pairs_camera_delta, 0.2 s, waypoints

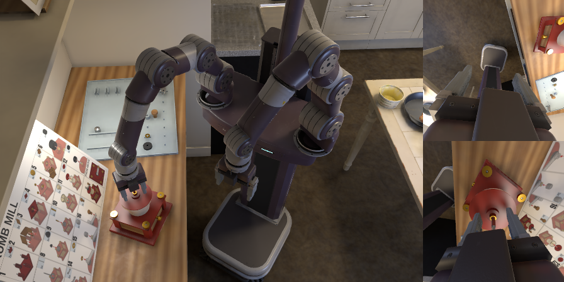R -263 175 1267, -1 63 78, -90 34 -28, 56. L 71 138 1113, 0 62 78, -85 -41 33, 94. Base. Camera 1292, 0 -62 -78

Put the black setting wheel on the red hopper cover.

R: position x=+1 y=-19 z=-24 rotation rx=-0.1 ry=-0.1 rz=+0.1 | L: position x=+1 y=+0 z=+0 | base forward=+0 left=+0 turn_left=+0.0
